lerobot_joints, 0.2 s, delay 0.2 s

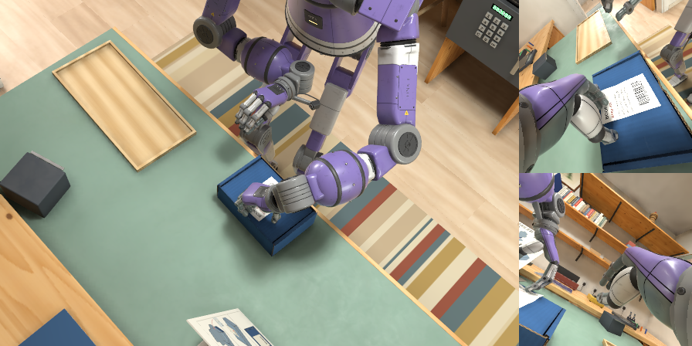R joints 35 17 -85 113 90 97 -99, 355 0 897, 86 -19 -47, 46 -10 88, 14, tips 15 32 124, 21 61 126, 4 62 125, -12 62 122. L joints 68 31 -41 83 74 -87 -64, 501 137 822, 2 14 -99, 10 98 14, 52, tips 15 -13 125, 21 -80 126, 4 -80 125, -13 -81 121. Torso joints 429. Base. Camera 1123 380 2167, -46 -20 -87, -51 86 7
{"right_j1.pos": 34.8, "right_j2.pos": 16.9, "right_j3.pos": -84.9, "right_j4.pos": 113.3, "right_j5.pos": 90.2, "right_j6.pos": 97.4, "right_j7.pos": -98.6, "right_grip.pos": 15, "right_thumb_x.pos": 14.9, "right_thumb_y.pos": 32.4, "right_thumb_z.pos": 124.3, "right_index_x.pos": 20.5, "right_index_y.pos": 61.3, "right_index_z.pos": 125.8, "right_middle_x.pos": 4.4, "right_middle_y.pos": 61.6, "right_middle_z.pos": 125.0, "right_ring_x.pos": -12.0, "right_ring_y.pos": 62.1, "right_ring_z.pos": 121.7, "left_j1.pos": 68.1, "left_j2.pos": 31.1, "left_j3.pos": -41.5, "left_j4.pos": 83.0, "left_j5.pos": 73.7, "left_j6.pos": -87.0, "left_j7.pos": -63.8, "left_grip.pos": 54, "left_thumb_x.pos": 15.0, "left_thumb_y.pos": -13.3, "left_thumb_z.pos": 124.5, "left_index_x.pos": 21.1, "left_index_y.pos": -80.3, "left_index_z.pos": 125.5, "left_middle_x.pos": 3.9, "left_middle_y.pos": -80.0, "left_middle_z.pos": 125.2, "left_ring_x.pos": -12.8, "left_ring_y.pos": -80.8, "left_ring_z.pos": 121.4, "t1.pos": 428.7, "forward.pos": 0.0, "left.pos": 0.0, "turn_left.pos": 0.0}

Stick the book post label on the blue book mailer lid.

{"right_j1.pos": 34.8, "right_j2.pos": 16.9, "right_j3.pos": -85.0, "right_j4.pos": 113.5, "right_j5.pos": 90.0, "right_j6.pos": 97.5, "right_j7.pos": -98.8, "right_grip.pos": 14, "right_thumb_x.pos": 15.0, "right_thumb_y.pos": 32.4, "right_thumb_z.pos": 124.3, "right_index_x.pos": 20.5, "right_index_y.pos": 62.1, "right_index_z.pos": 125.7, "right_middle_x.pos": 4.4, "right_middle_y.pos": 61.7, "right_middle_z.pos": 125.0, "right_ring_x.pos": -12.0, "right_ring_y.pos": 62.1, "right_ring_z.pos": 121.7, "left_j1.pos": 67.6, "left_j2.pos": 32.2, "left_j3.pos": -41.6, "left_j4.pos": 88.0, "left_j5.pos": 72.4, "left_j6.pos": -88.2, "left_j7.pos": -58.9, "left_grip.pos": 61, "left_thumb_x.pos": 15.0, "left_thumb_y.pos": -13.4, "left_thumb_z.pos": 124.5, "left_index_x.pos": 19.7, "left_index_y.pos": -88.0, "left_index_z.pos": 125.7, "left_middle_x.pos": 3.9, "left_middle_y.pos": -85.9, "left_middle_z.pos": 127.2, "left_ring_x.pos": -12.7, "left_ring_y.pos": -80.9, "left_ring_z.pos": 121.5, "t1.pos": 428.3, "forward.pos": 0.2, "left.pos": 0.0, "turn_left.pos": 0.0}
